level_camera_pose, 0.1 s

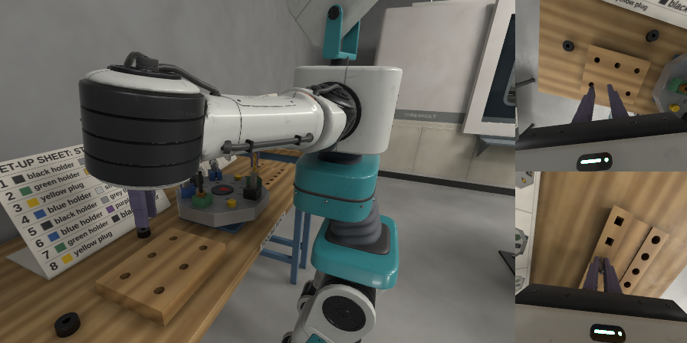R -9 415 1214, 0 100 0, 99 0 -15, 11. L -227 280 475, 0 100 0, 2 0 100, 30. Base. Camera 472, 1 35 94, 100 -2 0
R498604553500600500599500485011 L443570369500600500502500600030 B500500500

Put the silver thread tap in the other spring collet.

R498598553499600500599501485000
